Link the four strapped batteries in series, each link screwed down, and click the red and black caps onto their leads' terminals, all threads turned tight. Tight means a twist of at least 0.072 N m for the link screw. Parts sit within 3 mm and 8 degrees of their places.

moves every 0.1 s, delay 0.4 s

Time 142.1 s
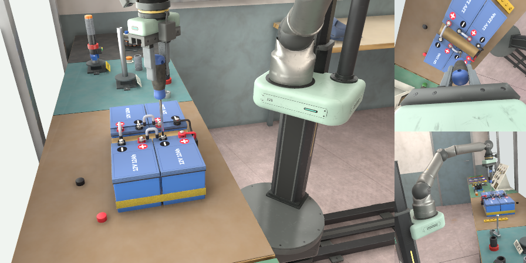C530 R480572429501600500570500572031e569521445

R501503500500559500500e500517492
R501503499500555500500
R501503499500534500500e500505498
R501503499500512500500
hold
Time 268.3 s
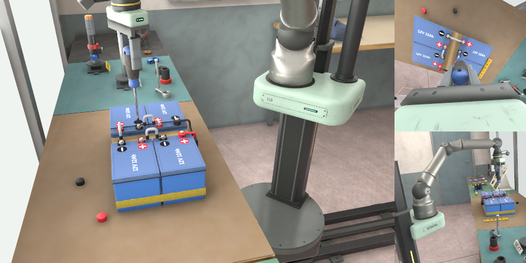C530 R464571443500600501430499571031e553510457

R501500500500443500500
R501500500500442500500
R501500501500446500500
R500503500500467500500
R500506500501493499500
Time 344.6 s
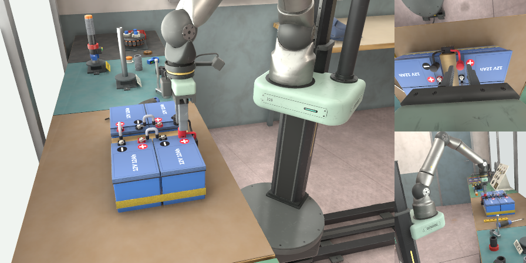C530 R493605431500600500523500403030e552494477

R500500500
hold
R500502500
R500505500
R500508500
R500510500
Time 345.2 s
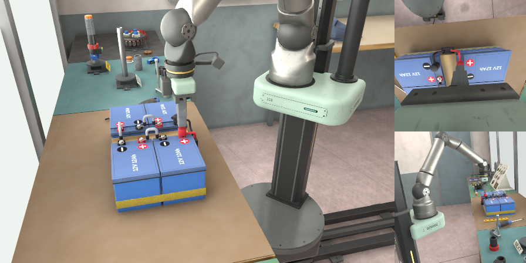C530 R493604431500600500523500403000e552494477

R500510500
R500514500
R500515501
hold
R500511500
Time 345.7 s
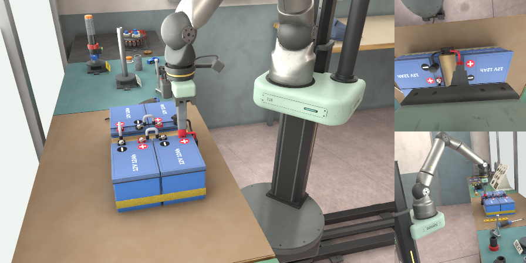C530 R493606431500600499523499403000e551495476

R500506501
R500501501
R500495501
R500493501
R500495500
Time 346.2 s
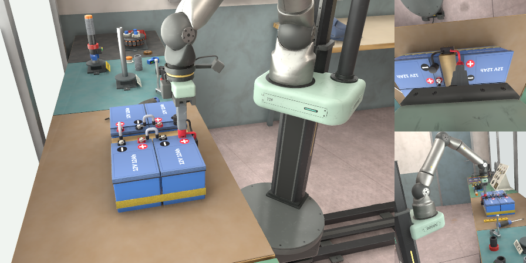C530 R493607431500600499523499403000e551495476

hold
hold
R500493500
R500485500500500500510
R502472502
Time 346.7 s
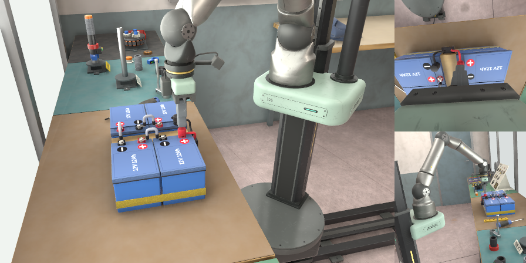C530 R493605432500600500523500403000e552494477

R505461505500500500534
R510451510
R514448514500500500532
R515452516
R514460515501500499509
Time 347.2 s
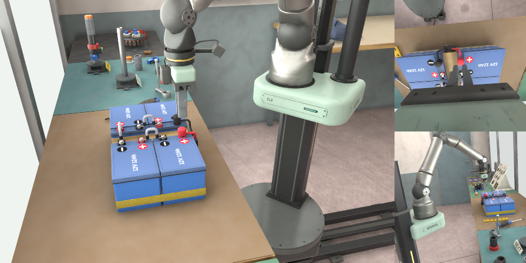C530 R493595432500600500523500403024e554492480

R510472510
R505483506
R502493503
hold
hold
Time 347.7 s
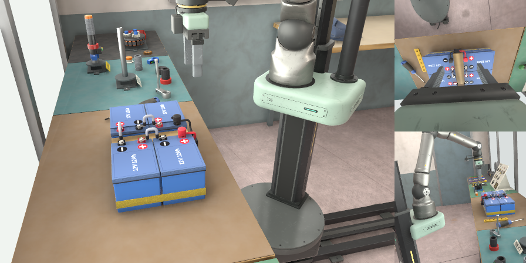C530 R500570439500600500523500403080e564482496

hold
hold
hold
hold
hold
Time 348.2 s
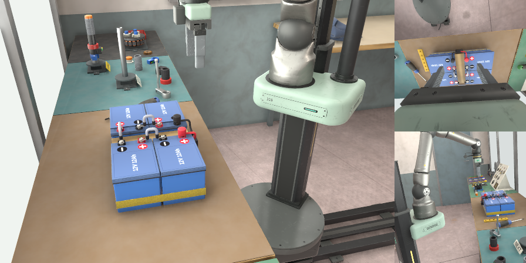C530 R501567441500600500523500403080e565481498

hold
hold
hold
hold
hold
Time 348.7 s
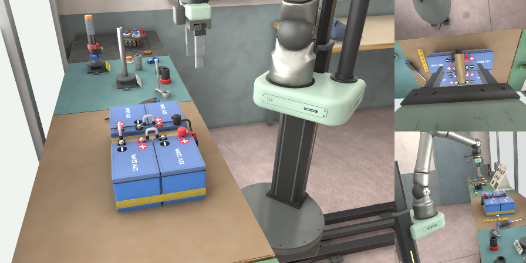C530 R501567441500600500523500403080e565481498

done
